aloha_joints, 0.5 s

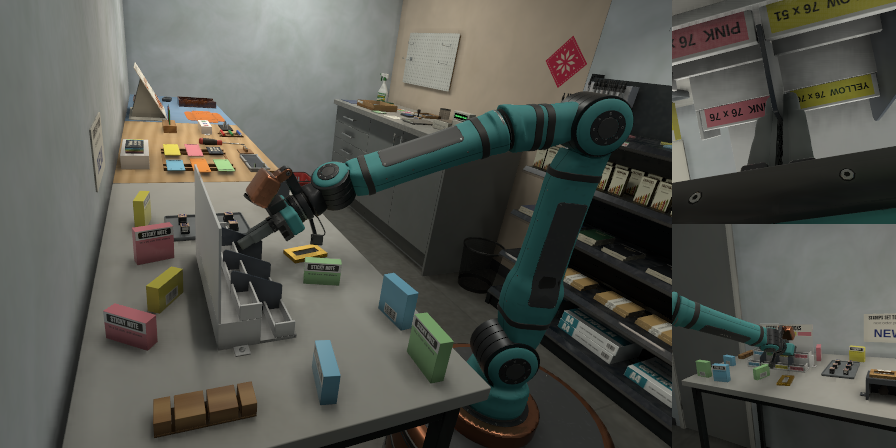R joints 17 -7 122 64 20 -74, 719 -128 68, 85 6 -53, -7 100 0, 2. Base. Camera 832 675 453, -34 -86 -38, -94 32 11
[0.292, -0.126, 2.127, 1.120, 0.341, -1.290, 0.02, 0.000, 0.000, 0.000]

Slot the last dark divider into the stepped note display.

[0.291, -0.115, 2.140, 1.179, 0.331, -1.352, 0.00, 0.000, 0.000, 0.000]
